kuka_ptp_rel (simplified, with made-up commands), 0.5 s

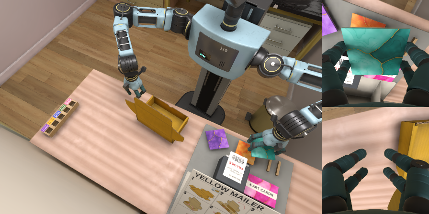R joints 101 57 -98 110 96 -90 -37, 448 -225 105, 0 0 -100, 0 100 0, 28, tips 19 -22 131, 19 22 131, -19 22 131, -19 -22 131. L joints 52 105 -43 129 101 -91 -34, 333 396 141, 4 3 -100, -47 88 1, 90, tips 19 53 132, 19 -53 132, -19 -53 132, -19 53 132. Torso joints 647. Base. Camera 776 195 911, -38 -29 -88, -61 79 0

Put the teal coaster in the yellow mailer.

R: PTP_REL {A1 0.02, A2 0.16, A3 -0.01, A4 0.22, A5 -0.03, A6 0.03, A7 0.06}
R: GRIP(27.8)
L: PTP_REL {A1 9.99, A2 -35.77, A3 -6.51, A4 -0.94, A5 -10.67, A6 -16.59, A7 12.97}
L: GRIP(75.5)
